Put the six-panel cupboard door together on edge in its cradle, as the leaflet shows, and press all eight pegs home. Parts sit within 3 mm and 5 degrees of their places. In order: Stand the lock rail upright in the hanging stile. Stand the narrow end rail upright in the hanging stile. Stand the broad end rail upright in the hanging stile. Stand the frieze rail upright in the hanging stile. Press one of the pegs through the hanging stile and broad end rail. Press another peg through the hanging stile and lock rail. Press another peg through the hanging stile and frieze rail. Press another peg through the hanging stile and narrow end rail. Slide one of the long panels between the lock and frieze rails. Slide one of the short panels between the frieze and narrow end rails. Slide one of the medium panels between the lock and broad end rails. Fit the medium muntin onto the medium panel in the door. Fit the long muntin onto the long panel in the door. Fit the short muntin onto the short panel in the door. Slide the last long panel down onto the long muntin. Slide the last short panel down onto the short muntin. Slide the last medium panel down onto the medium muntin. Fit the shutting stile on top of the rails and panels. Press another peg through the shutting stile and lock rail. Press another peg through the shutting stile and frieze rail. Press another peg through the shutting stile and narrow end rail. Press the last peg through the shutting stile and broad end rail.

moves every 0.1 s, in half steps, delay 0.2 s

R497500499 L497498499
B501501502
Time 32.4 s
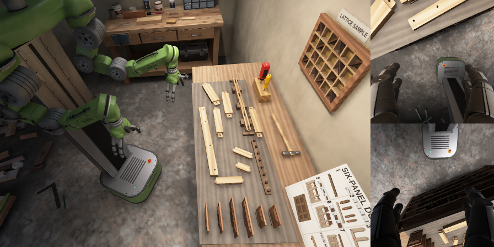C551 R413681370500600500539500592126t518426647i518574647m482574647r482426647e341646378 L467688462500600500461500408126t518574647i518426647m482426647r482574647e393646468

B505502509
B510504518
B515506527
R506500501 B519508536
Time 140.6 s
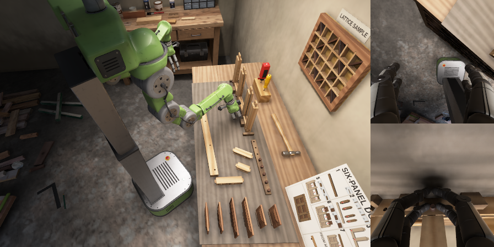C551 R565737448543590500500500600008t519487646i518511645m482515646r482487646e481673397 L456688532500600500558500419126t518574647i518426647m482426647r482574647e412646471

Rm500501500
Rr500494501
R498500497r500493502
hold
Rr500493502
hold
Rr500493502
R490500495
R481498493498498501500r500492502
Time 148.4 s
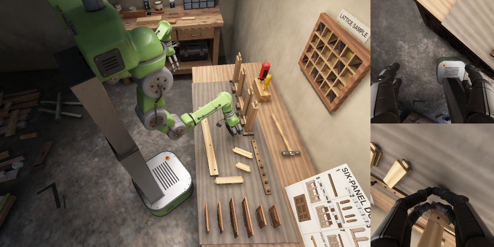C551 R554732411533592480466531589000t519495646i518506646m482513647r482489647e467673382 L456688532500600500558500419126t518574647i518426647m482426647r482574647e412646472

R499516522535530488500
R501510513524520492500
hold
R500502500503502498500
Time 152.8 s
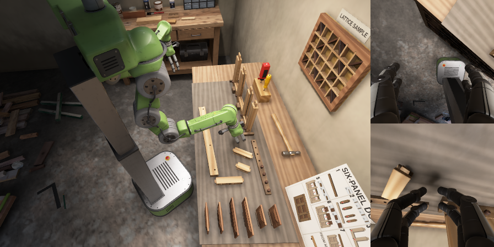C551 R557730398534594507475502597021t519482647i518519647m482520647r482482647e461674378 L455688532500600500558500419126t518574647i518426647m482426647r482574647e412646472

R493472379490456511500
R490472379490454511500
R490474379489452509500
R490474379488450510500
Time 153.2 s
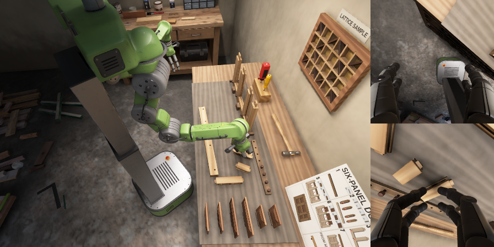C551 R556724372524596511445504583021t519482647i518519647m482519647r482482647e465672377 L456688532500600500558500419126t518574647i518426647m482426647r482574647e412646472

R490474379488450510500
R490474379486448509500
R490476379485446510500
R487476378485444510500
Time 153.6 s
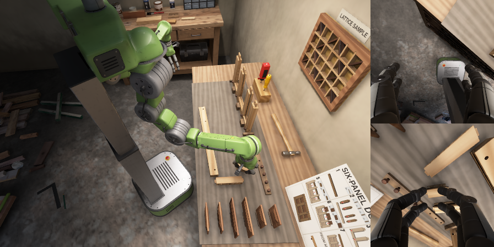C551 R553718346513598511418504557021t519482647i518519647m482519647r482482647e476668370 L456688532500600500558500419126t518574647i518426647m482426647r482574647e412646472

R486476379485446510500
R485478382486452509500
R485480386490464506500
R486484395493478504500
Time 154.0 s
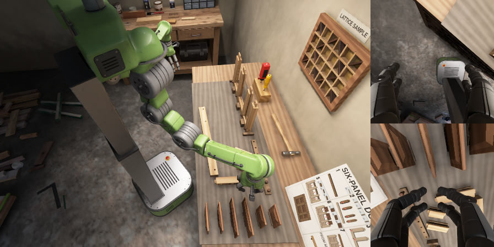C551 R551714320503600505402503518021t519482647i518519647m482519647r482482647e485661360 L456688532500600500558500419126t518574647i518426647m482426647r482574647e412646472

R488490420495490503500
R491492449
R496496474497500499500
hold
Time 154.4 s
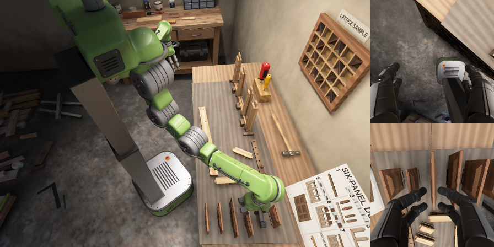C551 R548711298499600501400499499021t519482647i518519647m482519647r482482647e491655349 L456688532500600500558500419126t518574647i518426647m482426647r482574647e412646472

hold
hold
hold
R497498499
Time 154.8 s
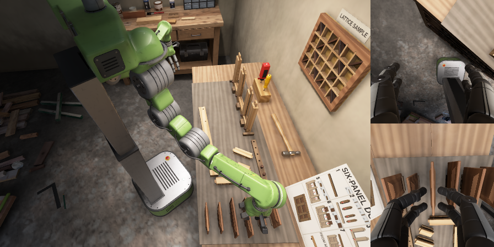C551 R548711295499600500400499499021t519482647i518519647m482519647r482482647e492654347 L456688532500600500558500419126t518574647i518426647m482426647r482574647e412646472

hold
R496496500
hold
hold
